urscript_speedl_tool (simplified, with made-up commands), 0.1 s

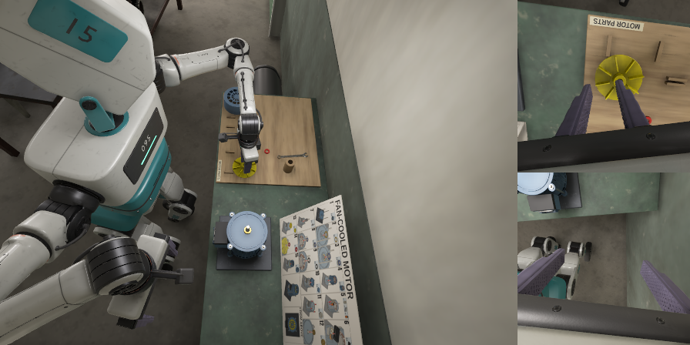R -157 661 60, 0 100 0, -22 0 -97, 128. L 36 931 520, 1 100 0, -26 1 97, 40. Base. Camera 1019, 8 88 46, 100 -9 0

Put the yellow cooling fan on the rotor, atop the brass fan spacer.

right: speedl(in_tool([0.000, 0.000, 0.000, 0.00, 0.00, 0.00]), a=5)
right: rq_move(0)
left: speedl(in_tool([-0.012, 0.071, 0.059, 0.00, 0.00, 0.00]), a=5)
left: rq_move(176)
set_base([0.000, 0.000, 0.00])
